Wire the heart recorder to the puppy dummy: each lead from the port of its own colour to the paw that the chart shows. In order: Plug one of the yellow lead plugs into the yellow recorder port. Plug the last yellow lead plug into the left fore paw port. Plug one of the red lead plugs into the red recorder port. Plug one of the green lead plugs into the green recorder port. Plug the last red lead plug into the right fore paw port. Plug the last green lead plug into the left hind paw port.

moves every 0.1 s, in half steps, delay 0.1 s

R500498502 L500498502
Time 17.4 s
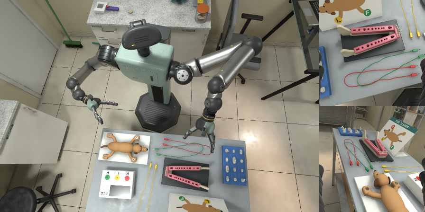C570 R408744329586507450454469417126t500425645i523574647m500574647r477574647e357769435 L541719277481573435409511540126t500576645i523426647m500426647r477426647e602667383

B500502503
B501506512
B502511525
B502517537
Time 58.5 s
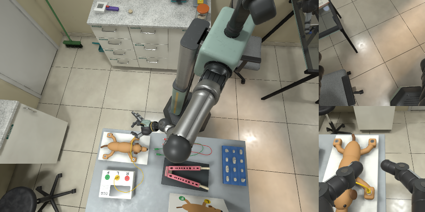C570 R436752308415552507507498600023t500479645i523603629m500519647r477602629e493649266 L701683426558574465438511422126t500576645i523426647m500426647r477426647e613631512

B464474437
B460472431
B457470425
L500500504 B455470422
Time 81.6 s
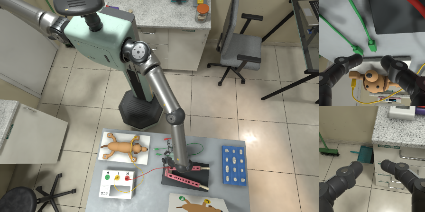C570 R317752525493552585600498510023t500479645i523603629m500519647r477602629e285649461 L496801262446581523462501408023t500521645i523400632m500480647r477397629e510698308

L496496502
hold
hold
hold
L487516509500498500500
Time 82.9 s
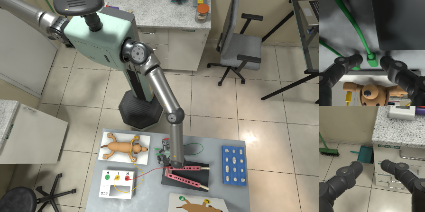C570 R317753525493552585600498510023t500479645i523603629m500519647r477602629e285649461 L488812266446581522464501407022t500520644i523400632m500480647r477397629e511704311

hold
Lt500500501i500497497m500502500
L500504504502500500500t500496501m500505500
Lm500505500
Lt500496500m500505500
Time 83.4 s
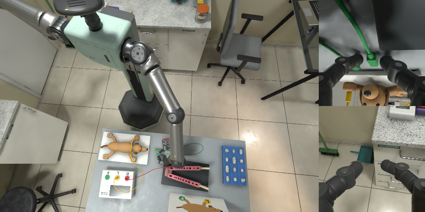C570 R317753525493552585600498510023t500479645i523603629m500519647r477602629e285649461 L487812266445581521464500407018t500519645i523401632m500483647r477397629e510705310

Lt500495500m500505500
Lt500495500m500505500
Lt500495500m500506500
Lt500496498i500497497m500507497
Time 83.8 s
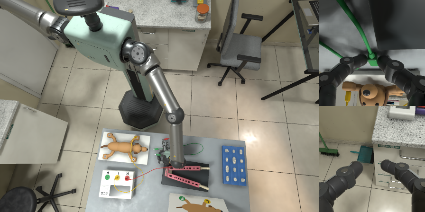C570 R317753525493552585600498510023t500479645i523603629m500519647r477602629e285649461 L487812266445581521464500407011t500516645i523401632m500487647r477397629e510704310

Lt500487494i500499499m500520490r500503503
Lt500479489i500502502m500531481r500506505
L504502506t500476488i500505504m500532480r500506505
L506488506i500506504m500532480r500506505
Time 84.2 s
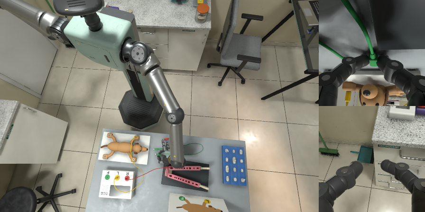C570 R317753525493552585600498510023t500479645i523603629m500519647r477602629e285649461 L487812266445581522464501407007t500515644i523403634m500490646r477401632e510705310

L506470504i500506505r500506505
L510450501t500480490i500506504m500529483r500506505
L514438501t500486494i500507504m500521490r500507505
L516446501t500490496i500506504m500515493
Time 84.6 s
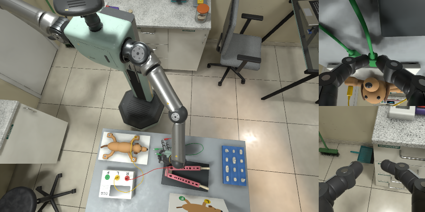C570 R317752525493552585600498510023t500479645i523603629m500519647r477602629e285649461 L489805266446581522464501407007t500514644i523410639m500490646r477408638e518698312

L516458501i500505503
L508478501i500505502r500502501
Li500502501
L500498502i500502501r500502501
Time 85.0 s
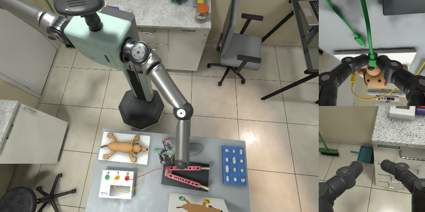C570 R317752525493552585600498510023t500479645i523603629m500519647r477602629e285649461 L491798266446581522464501407008t500514644i523417643m500489646r477412641e520694312

Li500503501r500503502
L500494502
L496478500496506494500
L488456495495512486500i500502501
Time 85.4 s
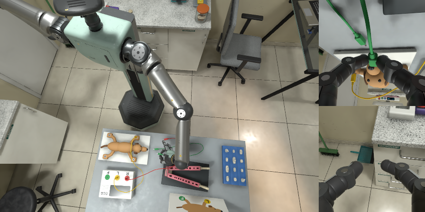C570 R317752525493552585600498510023t500479645i523603629m500519647r477602629e285649461 L491797266446581522464502407008t500514644i523421644m500489646r477415642e521693313

L465438486493518478500t500489495m500517492r500499499
L439428476492524471500
L410428466488530467500t500486494m500521490r500499499
L391434457484532463500t500489496i500501500m500517492r500502501
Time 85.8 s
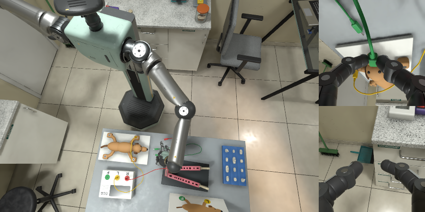C570 R317752525493552585600498510023t500479645i523603629m500519647r477602629e285649461 L482784262465590524451503413008t500514644i523422645m500489646r477415642e518683308

L381444454480534461500t500486494m500521490r500503502e396446435
L377452454476536460500t500489495m500517492r500504502e372432436
L375460452472536460500t500486494m500521490r500502501e355442447
L377470454470536460500t500484493m500524488e340460462
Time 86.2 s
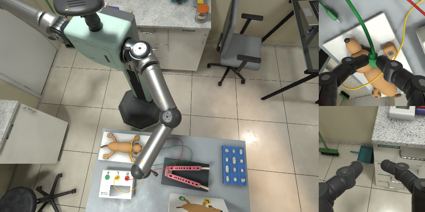C570 R317752525493552585600498510023t500479645i523603629m500519647r477602629e285649461 L457773251497599514431508428008t500514644i523423645m500489646r477418644e492671296

L379478454466538462500t500482492m500527485r500501500
L375480452460538463500t500480490m500530482
L379492456456538465500t500478489m500533480
L384500459454538469500r500503501
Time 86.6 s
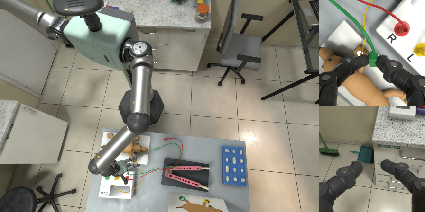C570 R317753525493552585600498510023t500479645i523603629m500519647r477602629e285649461 L430769239525595484417513447007t500514644i523423645m500489646r477419644e458668294

L390512461452538473500
L398522463449538477500e388550535
L418536471451534483500e424568531
L437548478453532487500e452580527
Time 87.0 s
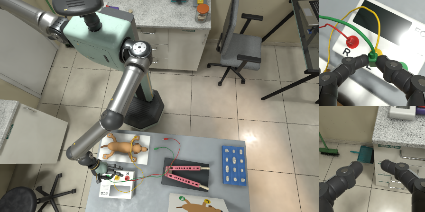C570 R316753525493552585600498510023t500479645i523603629m500519647r477602629e285649461 L407771230533577445407515467007t500514644i523423645m500490646r477422645e435677301

L465552488464524492500e477574521
L484548497474516496500e493560514
L498528500486508501500e500534506
Lt500480490m500530483r500501500e502514502
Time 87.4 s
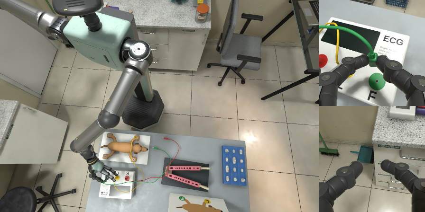C570 R317753525493552585600498510023t500479645i523603629m500519647r477602629e285649461 L399780227526559424403514478007t500514644i523423645m500490646r477422645e432689304

L504500502t500486494i500501501m500521489r500502501
Lt500491496m500515493r500502501
L504500502500500500500
Lr500499500
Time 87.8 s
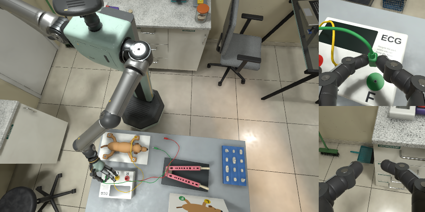C570 R317753525493552585600498510023t500479645i523603629m500519647r477602629e285649461 L399780227526559423403514478008t500514644i523423646m500489646r477424646e432689304

L506500500t500490496i500499499r500499500
L508500501
L508500501
hold
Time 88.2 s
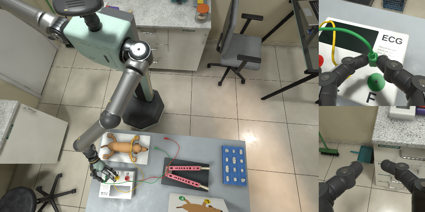C570 R317753525493552585600498510023t500479645i523603629m500519647r477602629e285649461 L400781226526559423403514478008t500514644i523423645m500489646r477423646e433689304

hold
L497508516e500516504
L490518527498500502500e502528506
L492526528e495532510
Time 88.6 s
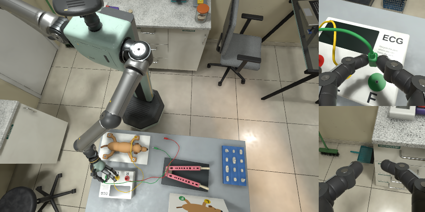C570 R317753525493552585600498510023t500479645i523603629m500519647r477602629e285649461 L399782228526559423403514478008t500514644i523423645m500489646r477423646e434692304

L497526520498500500500
L499524512
L502522504
L502522502
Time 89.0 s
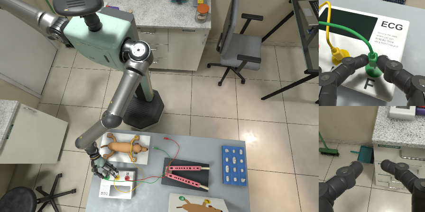C570 R317753525493552585600498510023t500479645i523603629m500519647r477602629e285649461 L398788232526558423403513478008t500514644i523423645m500489646r477423646e432696306

L502518500
L502510502
L504506502t500488495m500519491
Lt500485494m500523489
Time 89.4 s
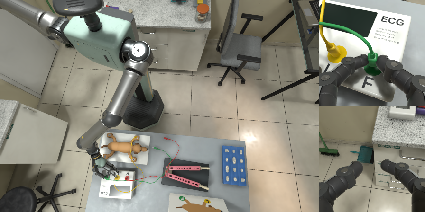C570 R317753525493552585600498510023t500479645i523603629m500519647r477602629e285649461 L397791232526558422403513478008t500514644i523423645m500489646r477423646e431698307

Lt500483492m500526486
L504506500t500480490m500530482
L504514500t500478489m500533480
L504522500
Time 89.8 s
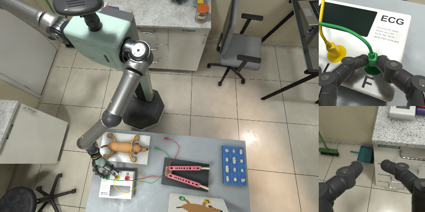C570 R317753525493552585600498510023t500479645i523603629m500519647r477602629e285649461 L398791231525558422403513478007t500513644i523423645m500489646r477423646e431699308

L504528500
L506532500
L506526498
hold
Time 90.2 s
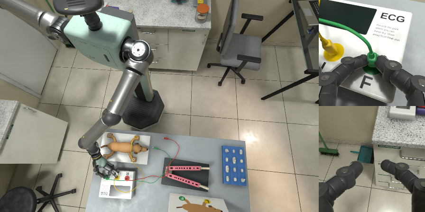C570 R317753526493552585600498510023t500479645i523603629m500519647r477602629e285649461 L397793231526557422403513478006t500513643i523423645m500489646r477423646e430701309

hold
L504506500
L502492502
L502490500
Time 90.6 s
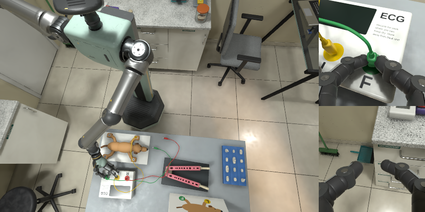C570 R317753525493552585600498510023t500479645i523603629m500519647r477602629e285649461 L397793231525557422403513478006t500513643i523423645m500489646r477423646e430700309

hold
hold
L502496502t500484493m500526486
L502500502t500494498m500510497
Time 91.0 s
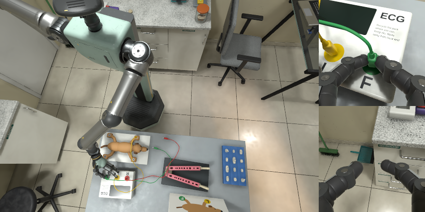C570 R317753525493552585600498510023t500479645i523603629m500519647r477602629e285649461 L397793231525558423403513478007t500513644i523423645m500489646r477423646e430700308

L502502502t500500499m500500501
Lt500501500m500499500
L504502502
L502498506t500501500m500500499
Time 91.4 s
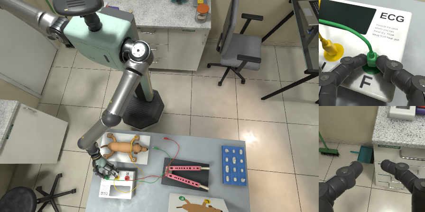C570 R317753525493552585600498510023t500479645i523603629m500519647r477602629e285649461 L397793231525558422403513478011t500514644i523423645m500486647r477423646e430700309

L497482520t500503500m500498499
L492464536502498502500t500506500i500492496m500495499r500492496
L491448548507494508500i500484491m500494499r500486492e523464477
L499442554517490515500t500504501m500496500r500484491
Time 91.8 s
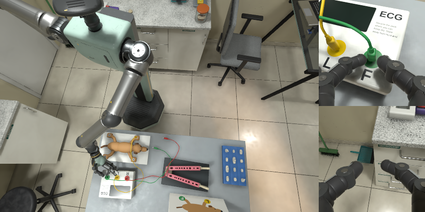C570 R317753525493552585600498510023t500479645i523603629m500519647r477602629e285649461 L395787238525561425403511477019t500519644i523416642m500482646r477417643e433695305

L523442546531482524500i500487492r500487491
L552452537542476533500i500491493r500488491
L578460531546474537500i500492494r500491493e627436456
L598470534546474537500i500493495e642430467
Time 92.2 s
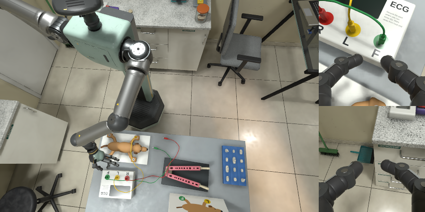C570 R316753525493552585600498510023t500479645i523603629m500519647r477602629e285649461 L402778247520580444406500466023t500521645i523404634m500481646r477403633e454683296

L614480541546476537500i500496497r500497497e657450486
L623488546544476535500i500498498
L629494544540478533500r500499499
L629502544538480530500
